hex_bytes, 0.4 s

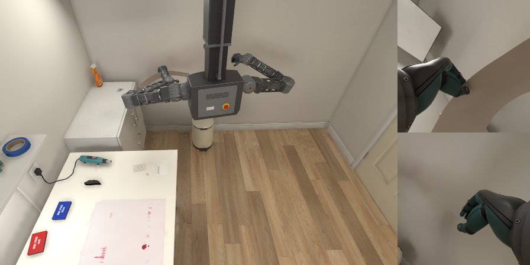R 306 938 1840, -16 88 46, -31 -48 82, 20, tips 15 29 124, 21 64 125, 4 64 125, -12 65 122. L -305 961 1740, -40 52 75, 17 85 -50, 0, tips 16 -38 125, 20 -50 125, 5 -51 127, -12 -47 122. Base. Camera 1290, 0 69 72, 100 0 0

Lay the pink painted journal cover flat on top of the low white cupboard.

800800800800800800CB08008008008008008008008008008008008003847B991E7C5586678FFF800800800800800800800800800800800800800800800
